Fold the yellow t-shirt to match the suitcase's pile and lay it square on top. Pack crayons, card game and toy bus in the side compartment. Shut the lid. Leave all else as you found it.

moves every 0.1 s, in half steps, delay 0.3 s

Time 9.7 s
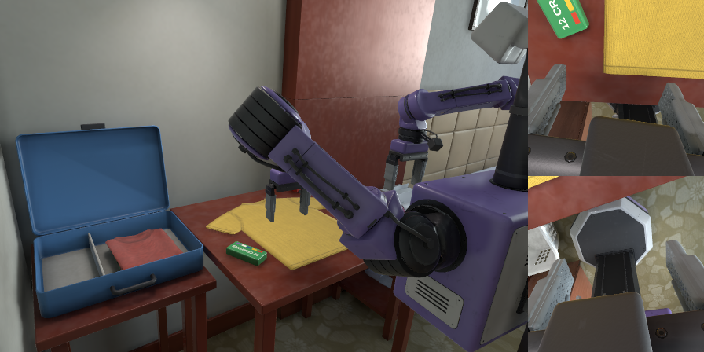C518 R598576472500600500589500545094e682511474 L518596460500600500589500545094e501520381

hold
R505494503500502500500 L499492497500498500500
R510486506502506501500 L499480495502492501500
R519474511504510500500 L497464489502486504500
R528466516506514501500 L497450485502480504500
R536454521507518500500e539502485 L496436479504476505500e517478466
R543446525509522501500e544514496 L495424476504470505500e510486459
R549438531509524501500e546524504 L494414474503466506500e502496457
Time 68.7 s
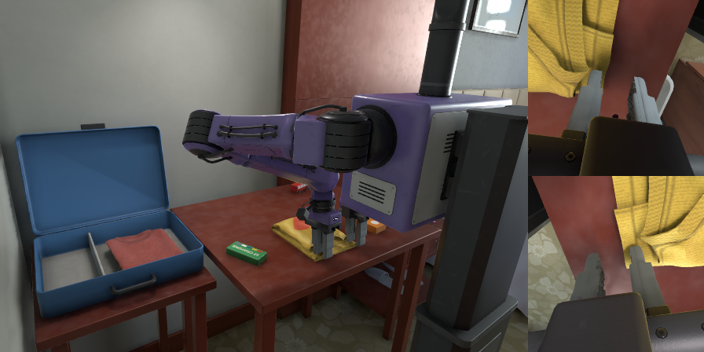C518 R573622476509599487444516581028e623545543 L545622457509599487556485419028e469535433

R473478538513500510500 L473478538513500510500
R471488541515500511500 L471488541515500511500
R473492538514500508500e501488503 L474492536513500510500
R480494530512500507500 L480496530511500509500
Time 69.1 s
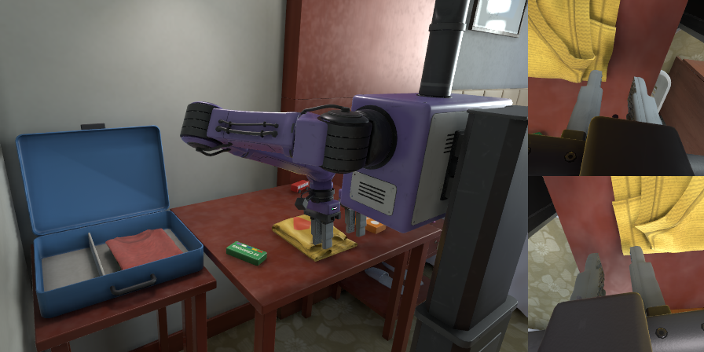C518 R571616480507599490444512582028e624540544 L543616460507599490556488418028e469530432

L487496518
hold
R498500503
hold
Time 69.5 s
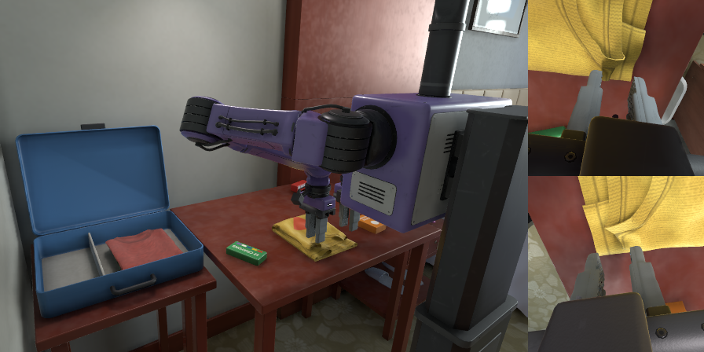C518 R568615485502600497443504582028e624539544 L539615465502600496557496418028e469528432

hold
hold
R497498501500504500540 L494498499500500500522
R495496501500510500540 L489496498
R491494504502516501540 L481494496e488504472
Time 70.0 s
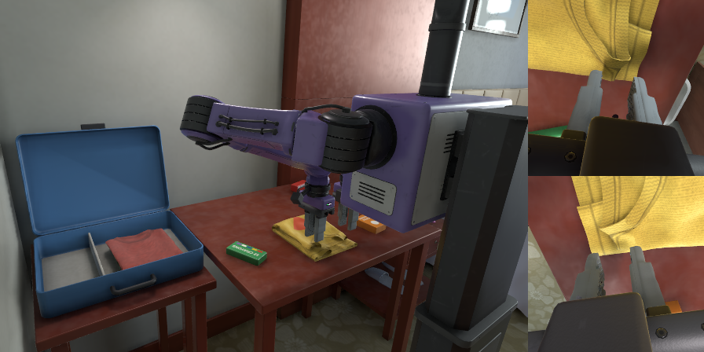C518 R567615485502600497443503582028e624539544 L539615466502600497557496418028e469528432

R488492505502520501530 L478492494502500501500e485502466
R486492508502524501500 L472490493e487498462
R483490509502528501500 L469490494
R482488511502532501500 L465488493
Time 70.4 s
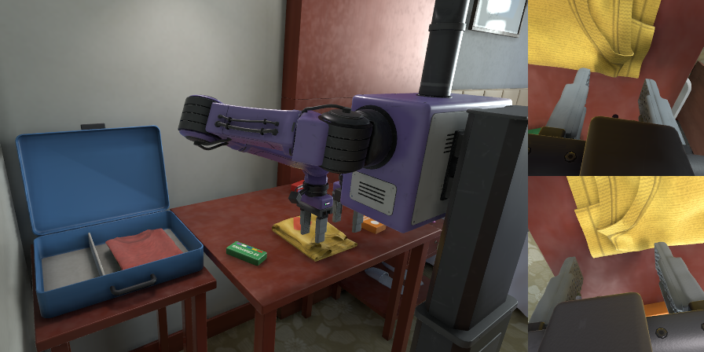C518 R566614486502600497449503586094e623538544 L537614465502600497557496418050e468528429

R481486510502536501500 L460486493502500501500
R478486510502538501500e488486497 L455484490
R475486511502542501500e488488497 L451484488
R474486513502542501500e489488498 L450482490502500501500
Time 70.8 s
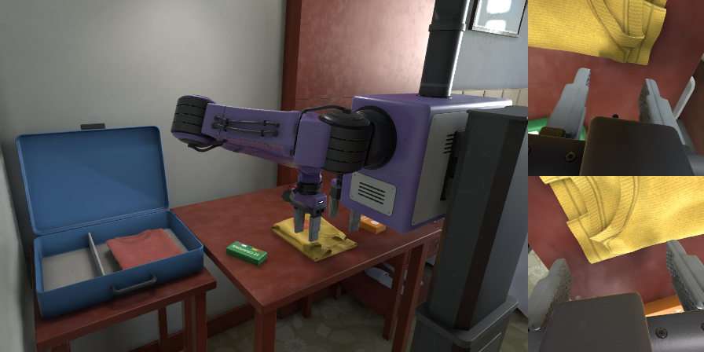C518 R563613487501600498464502593094e622536544 L531612464501600498557498418050e465527422

R474486513503544499500e485484498 L449482491
R475486511503544499500e485484498 L449482491
R476490509502544501500e482488494 L448484493501500503500
R476494505500544500500 L450484494
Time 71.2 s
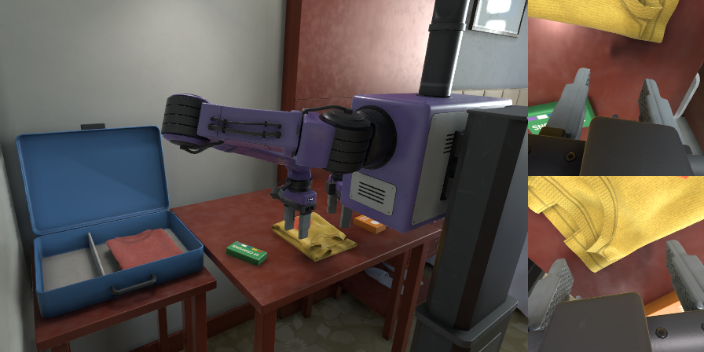C518 R560610489500600499487501599094e620533544 L524610463501600499557498418050e464526411

R476498505500544500500 L448484498
R477502503500544500500 L448486502502500501500e502504448
R477504503500544500500 L449486505e504508454
R476504502500544500500 L448486509
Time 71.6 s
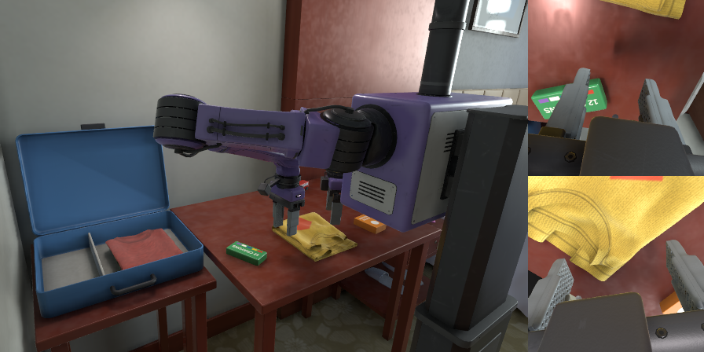C518 R556609490500600500511500599094e617531543 L516607462501600500557499418050e463525402

R476504502500544500500e481498493 L449486512
R477504500500544500500e480500495 L450486515
R477504500500544500500 L450488515
R477504500500544500500 L450488515
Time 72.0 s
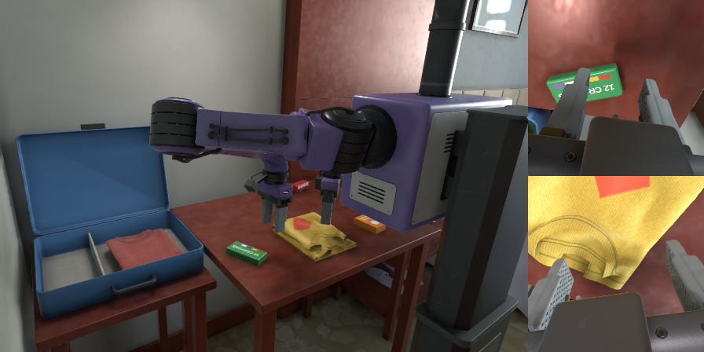C518 R552610491500600500535500594094e614530542 L507605463501600500557500418050e464525395

R476502502502544501500 L449488517
R476502502502544501500e481496493 L450486515
R476502502500544500500 L450486515
R478506501499542502500 L453488514
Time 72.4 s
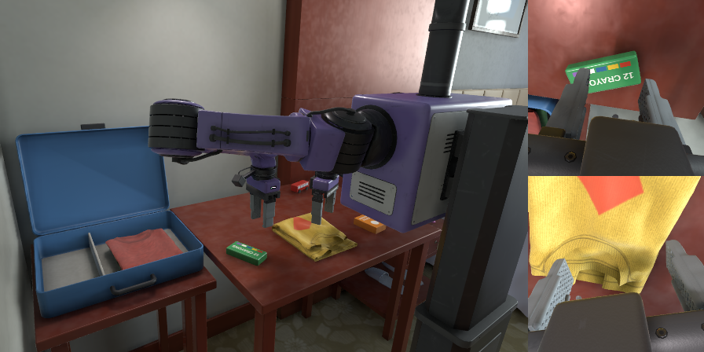C518 R548611491501600500557500582094e610529540 L499603465501600500557500418050e464525392

R481508501499538502500 L454490515e501504494
R484516500500532500500 L458490513
R486524501500524500500 L461490512
R490534501500516500500 L466490510
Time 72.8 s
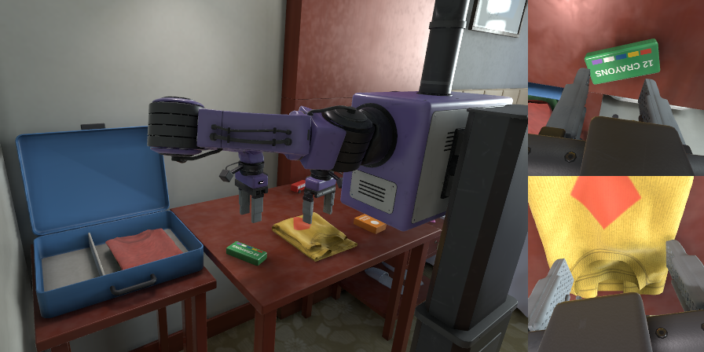C518 R544611491500600500574500567094e608529539 L492601467500600500556500417050e464524391

R496540500500510500500 L472492509
R498542499 L477494508
R500538500e498524499 L483496506
R500534500e500522500 L489498503
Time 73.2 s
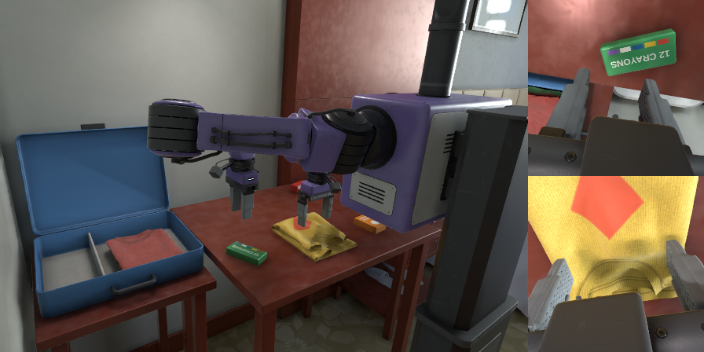C518 R542616491500600500582500558094e605531538 L486599469501600500557500418050e464525390

R500528500e498524496
R500528500
R500528500
R501530498
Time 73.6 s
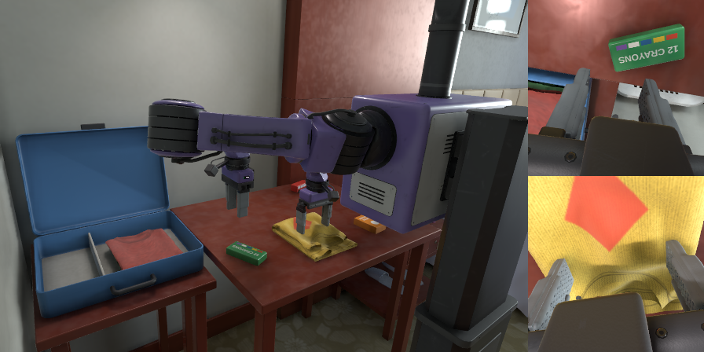C518 R542622491500600500582500557094e605535538 L483599470500600500557500418050e464525390

R500526500
hold
hold
hold
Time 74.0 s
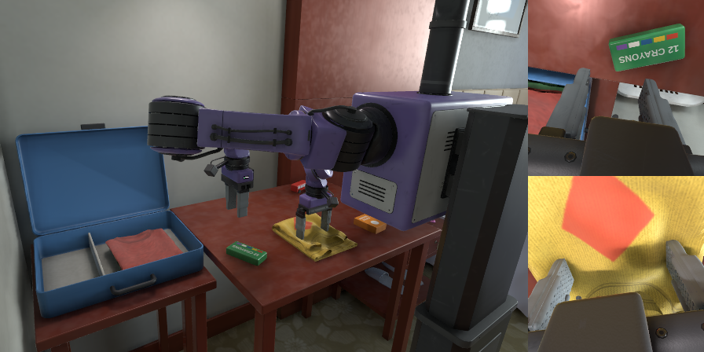C518 R542626491500600500582500557094e604537537 L483599470500600500557500418050e464524390

hold
R502504501500496500500
R502504501500490500500
R502504501500480500500
R500504500500472500500e503508502
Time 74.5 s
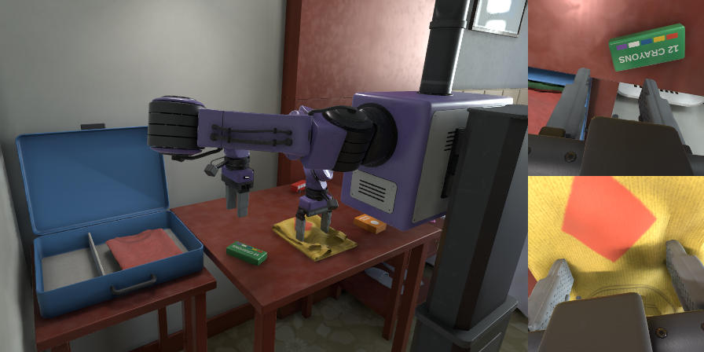C518 R542627491500600500582500557094e604538537 L483599470500600500557500418050e464524390

R500504500500466500500
R500504500500462500500
R502502501500460500500
R502504501500460500500e504512500
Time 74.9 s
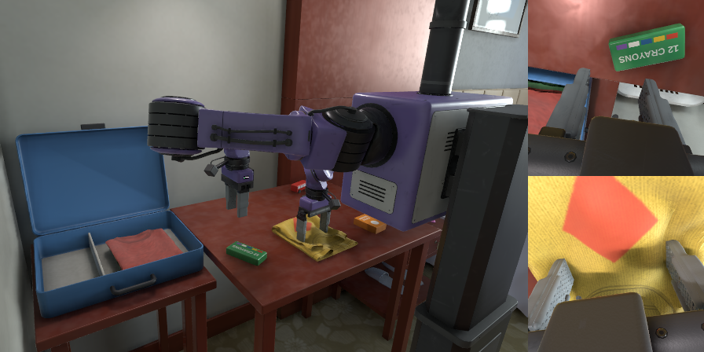C518 R542627491500600500574500567094e604538537 L483599470500600500557500418050e464524390

R502504501500460500500
R500504500500460500500
R500504500500460500500
R500504500500462500500
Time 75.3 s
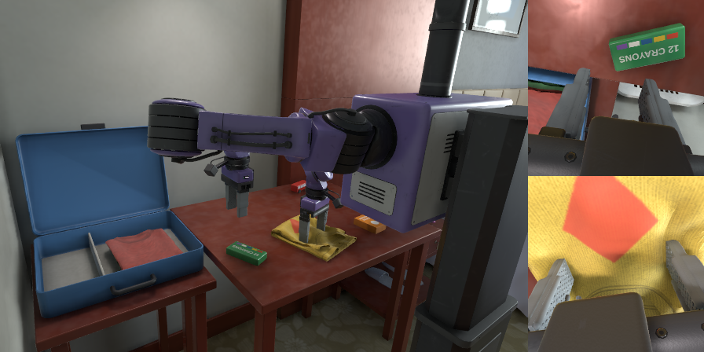C518 R542627491500600500559500581094e605539537 L483599470500600500557500418050e464525390

R500504500500468500500e503510499
R502504501500476500500
hold
R502504501500492500500
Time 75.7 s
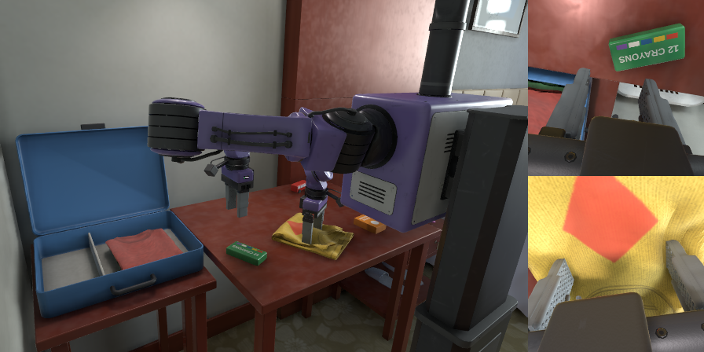C518 R542627491500600500541500591094e605540537 L483599470500600500557500418050e464524390

hold
hold
hold
R500504500500494500500
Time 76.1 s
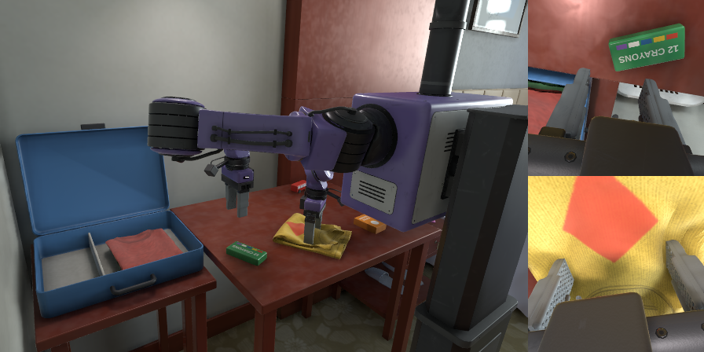C518 R542627491499600500536500593094e605540537 L483599470500600500557500418050e464524390

R500504500500490500500
R500504500500484500500
R502504501500482500500
R502504501500478500500
R502504501501476498500
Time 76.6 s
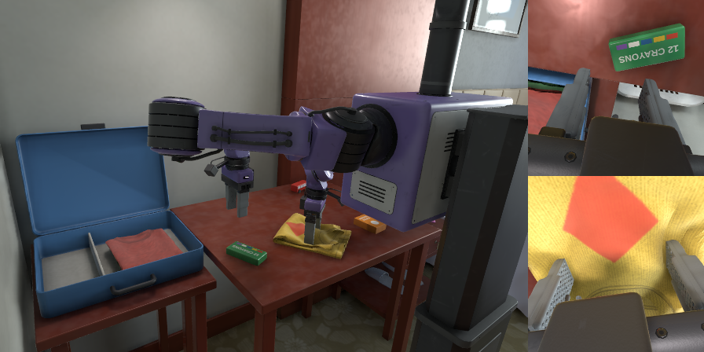C518 R542627491499600500532500595094e605540537 L483599470500600500557500418050e464524390

R499504502501472498500e502506501
R499504502500470500500
R500504500500466500500
R502502501500464500500
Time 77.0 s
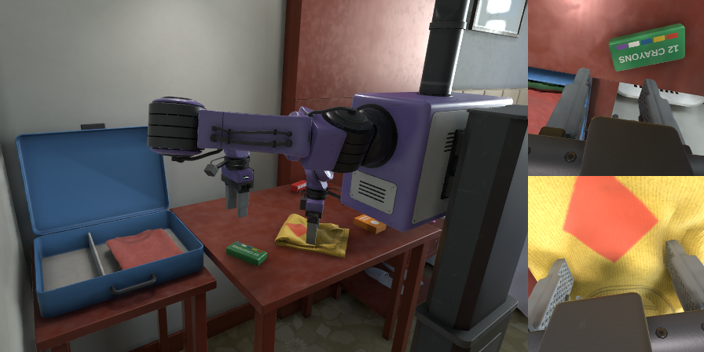C518 R542627491500600500520500598094e605540537 L483599470500600500557500418050e464524390

R502504501500460500500e503510499
R502504501500458500500
R502504501500456500500
R502504501500454500500e503510499
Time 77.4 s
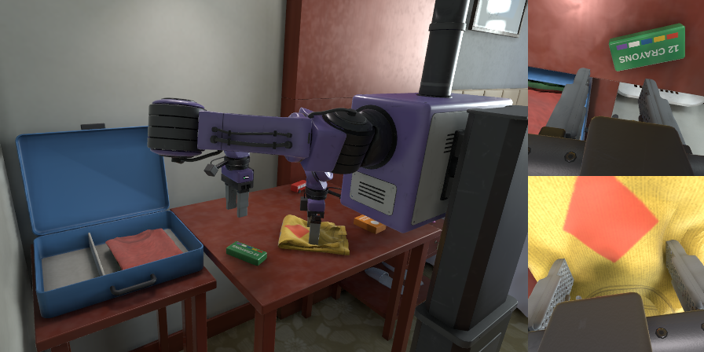C518 R542627491500600500502500600094e606541537 L483599470500600500557500418050e464525390

R500504500501452498500
R500504500501452498500
R500504500500452500500e503510499
R502504501500452500500
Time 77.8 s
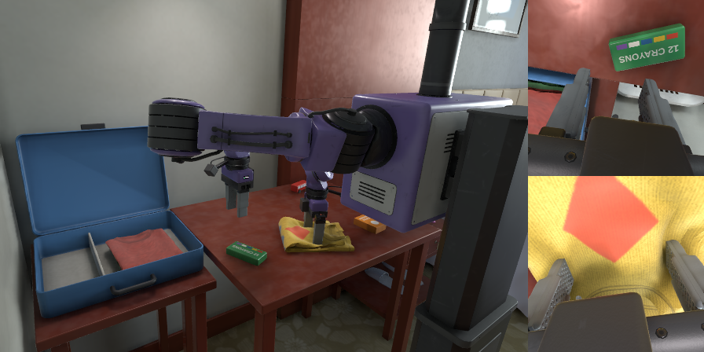C518 R542627491500600500478500598094e606542537 L483599470500600500557500418050e464525390

R502504501500452500500
R501504503500452500500e504510500
R501504503500452500500
R501504503500452500500
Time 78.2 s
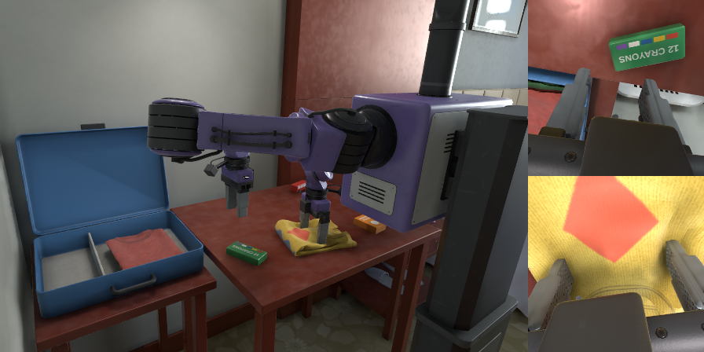C518 R542627491500600500454500589094e606543537 L483599470500600500557500418050e464525390

R500504500500452500500
R500504500500452500500e503510499
R501504498500452500500
R502504501500452500500
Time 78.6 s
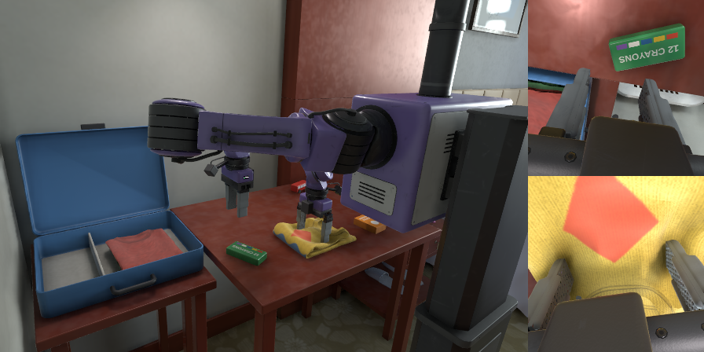C518 R542627491500600500433500574094e607544538 L483599470500600500557500418050e464525390

R502502501500450500500e503508499
R502504501500450500500
R500504500500452500500
R500504500500452500500e501508498
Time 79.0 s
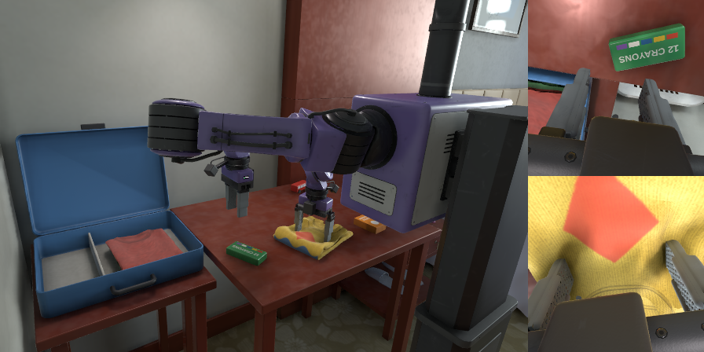C518 R542627491500600500416500555094e607545538 L483599470500600500557500418050e464525390

R500504500501452498500
R502504501501452498500
R502504501500452500500e503508499
R502504501500452500500
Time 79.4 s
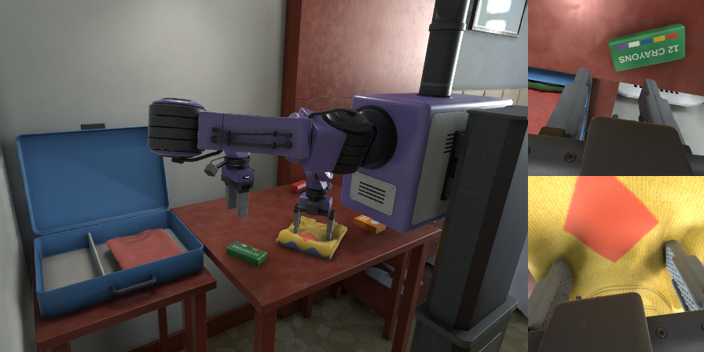C518 R542627491500600500405500531094e607546537 L483599470500600500557500418050e464525390

R503504499500452500500e505514499
R502504501500452500500
R500504500500452500500
R500504500500452500500
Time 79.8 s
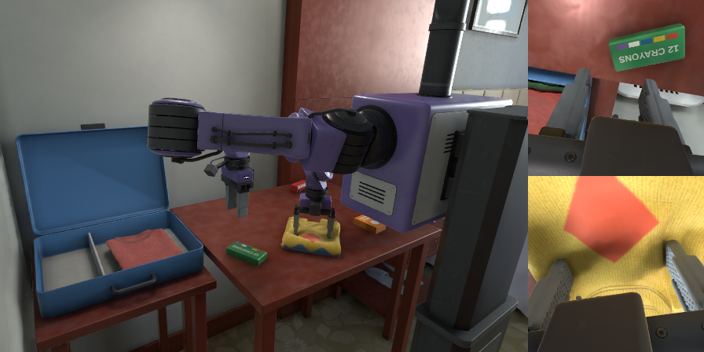C518 R542627491500600500400500506094e608546537 L483599470500600500557500418050e464525390

R500504500500452500500e503508499
R502504501500454500500
R502504501500458500500
R502504501500460500500
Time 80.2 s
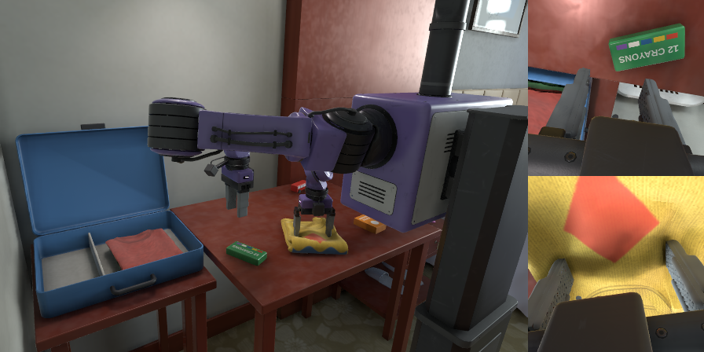C518 R542627491500600500402500481094e608547537 L483599470500600500557500418050e464525390

R500504500500464500500e503508499
R500504500500466500500
R500504500500470500500
R502504501500472500500
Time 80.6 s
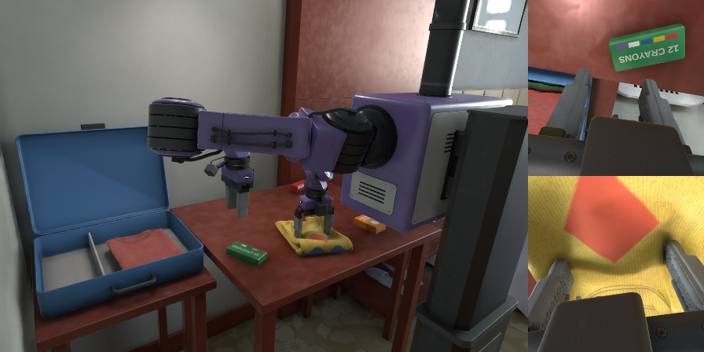C518 R542627491500600500409500460094e608548537 L483599470500600500557500418050e464525390

R502504501500474500500
R502504501500478500500
R502504501500480500500
R502504501500484500500e503508499
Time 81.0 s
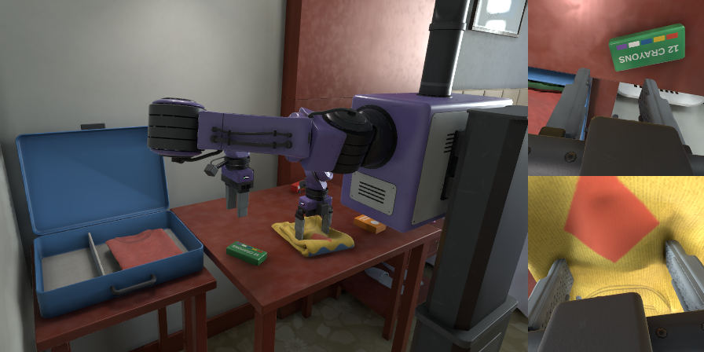C518 R542627491500600500416500446094e608548537 L483599470500600500557500418050e464525390

hold
hold
hold
hold
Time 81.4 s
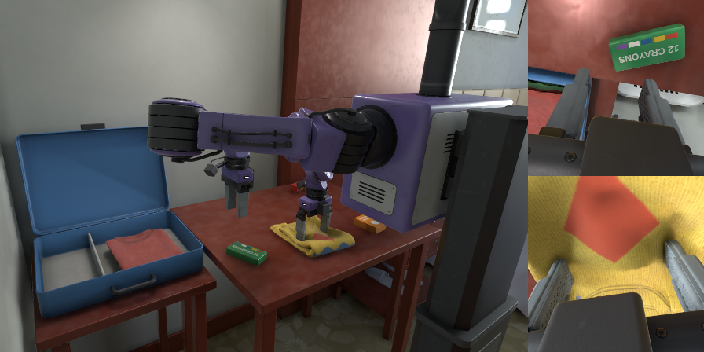C518 R542627491500600500421500439094e609549537 L483599470500600500557500418050e464525390

R501490503 L502500504
R501476503 L508502507
R501458503 L512502511
R501448503e502470508 L516504512
R502444504500504500500e505472507 L520504514
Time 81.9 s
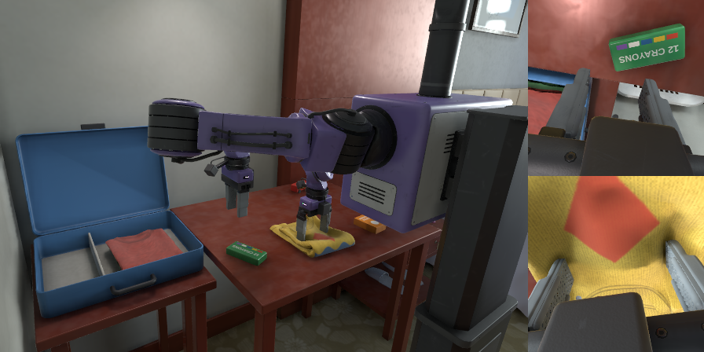C518 R542626491500600500421500438094e609548538 L484599470500600500557500418050e464525391

R505448507501510498500 L521504515
R512458516500518500500 L524504519
R516470523500526500500 L526504522
R521480531498534499500 L530506524
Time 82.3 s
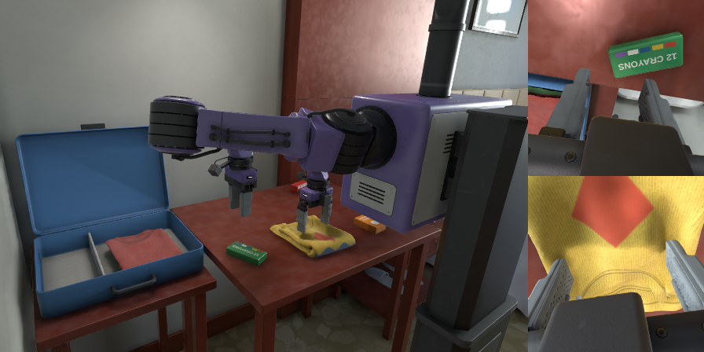C518 R543617492500600500420500440094e610543539 L486599472500600500557500418050e464524394

R526484536498540499500 L533506526
R526486538500544500500e536482514 L533508526
R526484538500544500500e540482514 L533508526500500500500
R526486538500544500500e541488512 L533508526
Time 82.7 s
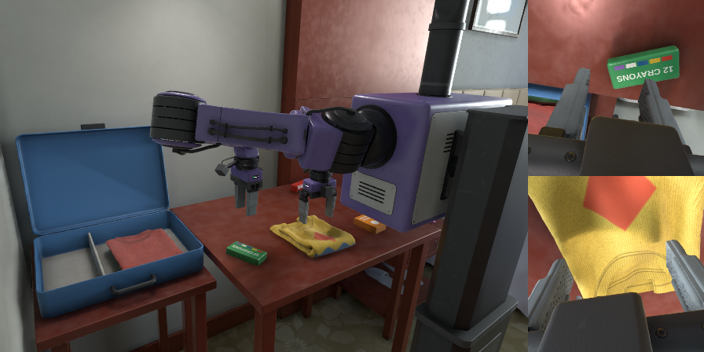C518 R546613496500600500412500453094e614539541 L491600476500600500557500418050e463522400

R526484538501544498500 L535508527498500499500
R528486539501544498500 L535510527
R528486539501544498500 L535512527e503504546
R526486538500544500500 L536512526498500499500
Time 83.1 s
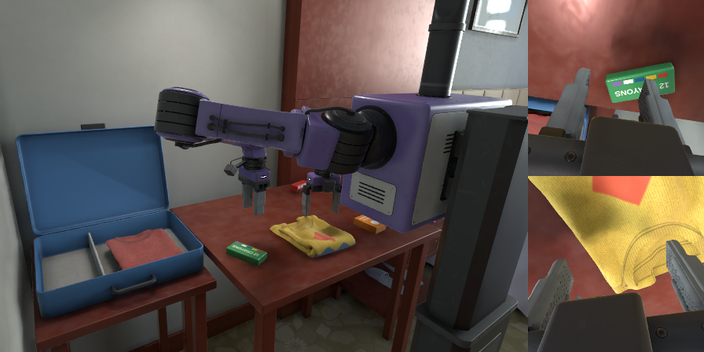C518 R550611502499600500403499476094e621536543 L496602480500600500557500418050e464522407

R523486536500544500500 L534512525
R515490530498544499500e526492503 L536510526
R504496525499544497500 L536510526499500497500
R493500517499544497500 L536512526
